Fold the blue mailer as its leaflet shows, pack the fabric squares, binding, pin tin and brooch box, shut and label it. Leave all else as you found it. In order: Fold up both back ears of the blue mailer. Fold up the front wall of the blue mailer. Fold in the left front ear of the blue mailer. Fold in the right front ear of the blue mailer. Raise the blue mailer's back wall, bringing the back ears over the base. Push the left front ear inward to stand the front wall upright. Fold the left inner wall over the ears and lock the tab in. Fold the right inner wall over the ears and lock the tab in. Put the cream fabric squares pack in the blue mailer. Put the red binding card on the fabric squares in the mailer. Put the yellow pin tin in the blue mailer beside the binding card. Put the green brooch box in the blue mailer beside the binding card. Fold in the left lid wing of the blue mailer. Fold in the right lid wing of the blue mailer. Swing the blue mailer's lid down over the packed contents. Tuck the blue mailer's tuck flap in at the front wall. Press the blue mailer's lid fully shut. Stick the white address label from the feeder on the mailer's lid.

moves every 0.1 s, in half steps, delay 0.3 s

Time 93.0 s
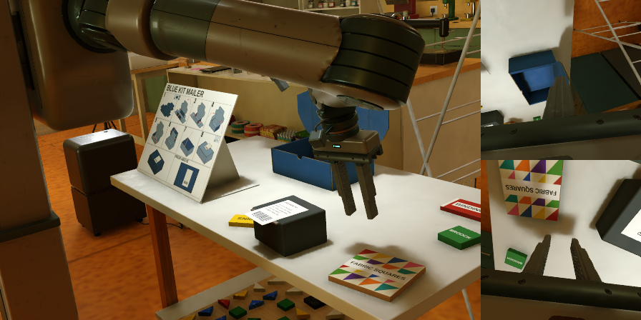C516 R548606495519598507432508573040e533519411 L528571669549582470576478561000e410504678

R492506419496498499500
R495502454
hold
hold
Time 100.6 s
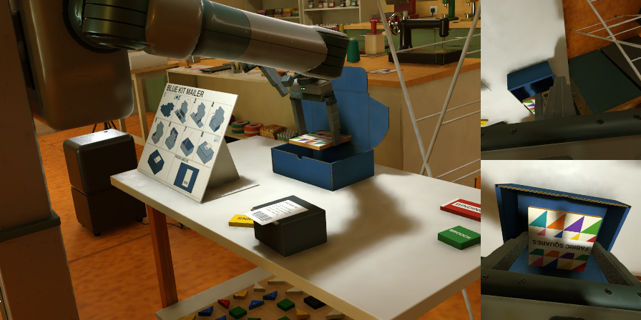C516 R546600619513599509442500582125e535528528 L529575676550581470579473555000e412509677

hold
R501496496
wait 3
R501506496
R501516496500502500500
R501536496
R501552496e485524513
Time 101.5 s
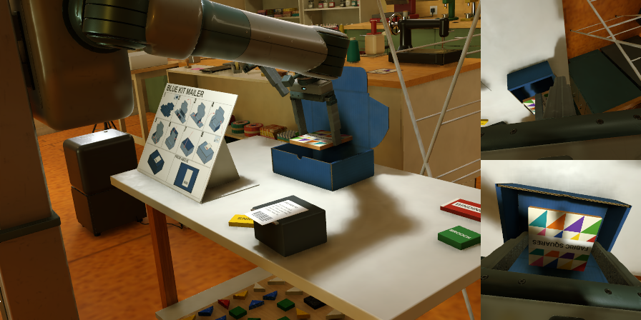C516 R546600619513599509442500582125e535528527 L529575676550581470579473555000e412509677

R499568496500500500500e480530512
R499576496
R499574496
R499568496
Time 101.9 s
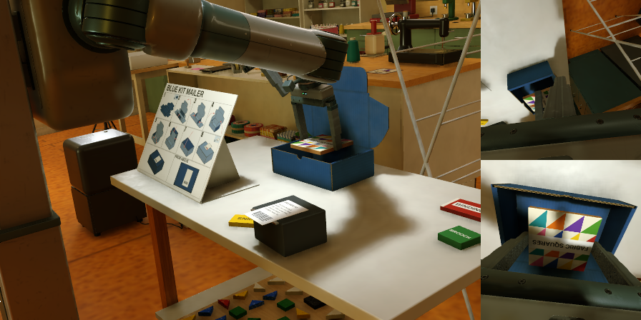C516 R546604619513599509443500582125e534530528 L529575676550581470579473555000e412509677

R499554496
R499540498
R499528496
R498516499
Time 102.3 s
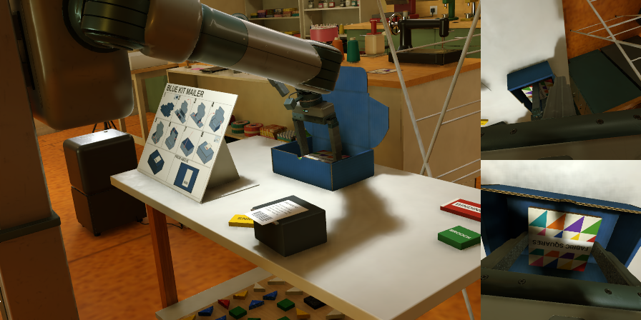C516 R546617619513599509443500582125e531535529 L529575676550581470579473555000e412509677

hold
R499502496
hold
R499498496
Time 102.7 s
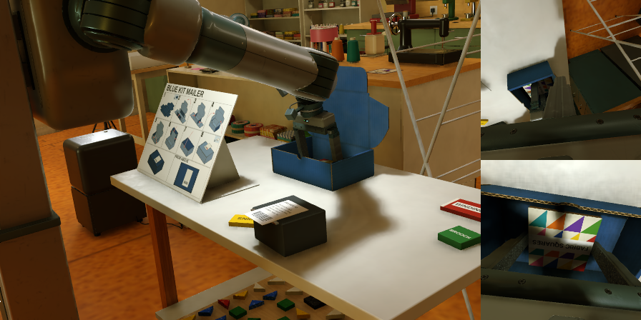C516 R546622619513599509443500582125e529538529 L529575676550581470579473555000e412509677

hold
hold
R499498496500500500510
hold
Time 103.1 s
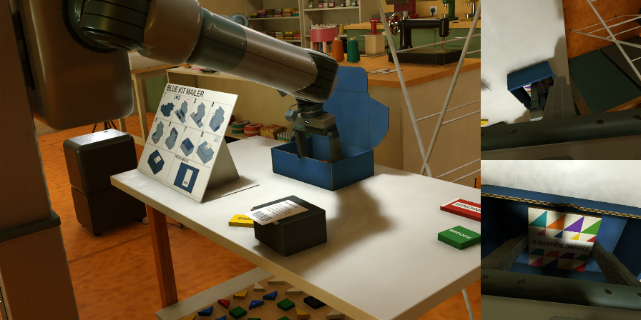C516 R546623619513599509443500582125e529539529 L529575676550581470579473555000e412509677

R499486496
R499464498
R499434498
R499410498e523452500
R502394493
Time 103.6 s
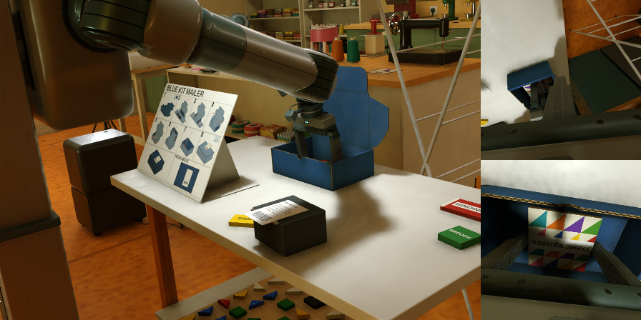C516 R546623619513599509443500582128e529539529 L529575676550581470579473555000e412509677

R507390488
R517400472
R534418451499500498500
R554440427501500498500
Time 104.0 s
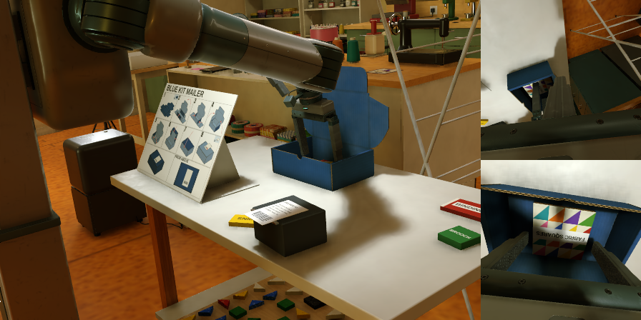C516 R546611619513599509443500582128e533533528 L529575676550581470579473555000e412509677

R569458408
R580474394503500497500e551486400
R584488387e546490398
R586498386503502495500e539496395
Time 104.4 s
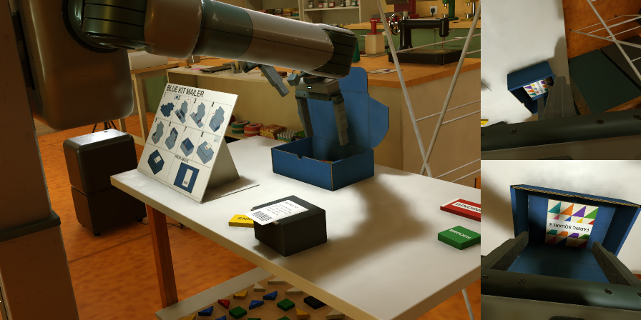C516 R551597613514599509443500582128e539526521 L529575676550581470579473555000e412509677

R588508386e531502396
R589516388503502495500e525506397
R589522388e520506401
R587528388503500495500e514508403
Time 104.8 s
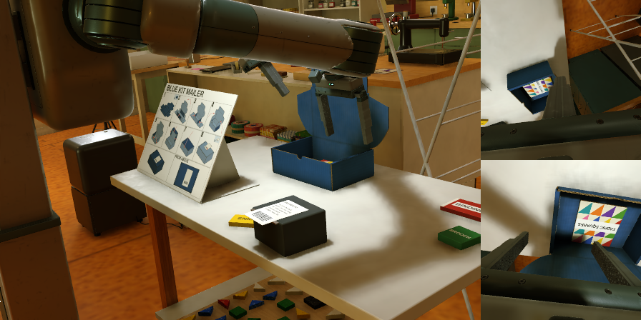C516 R564595597515598511443500582128e547524504 L529575676550581470579473555000e412509677

R587530388
R587530388503500495500
R587530388503502495500
R587530388
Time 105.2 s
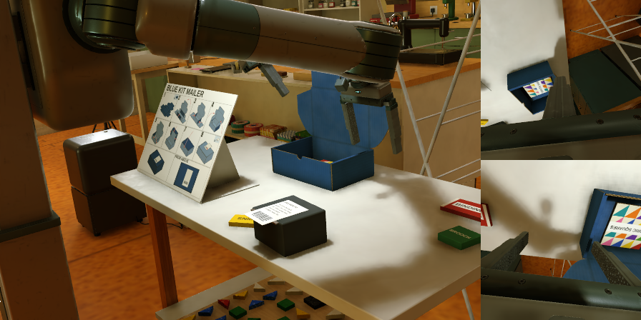C516 R578598579518598512444500583128e551525487 L529575676550581470579473555000e412509677

R587528388503502495500
R584528385503500495500e498502426
R581526383503500495500
R580522386
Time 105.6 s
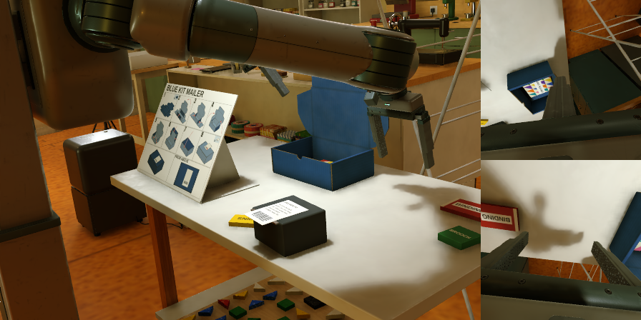C516 R591603562520597514444500583128e551527472 L529575676550581470579473555000e412509677

R575520389
R564516403
R549512424
R532506451
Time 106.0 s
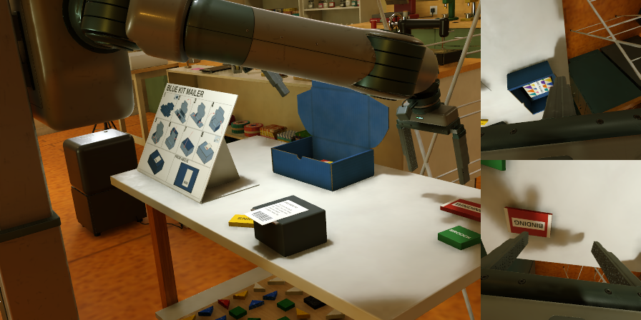C516 R605608544522596515444500583128e550527459 L529575676550581470579473555000e412509677

R517502472
R507500488
hold
hold
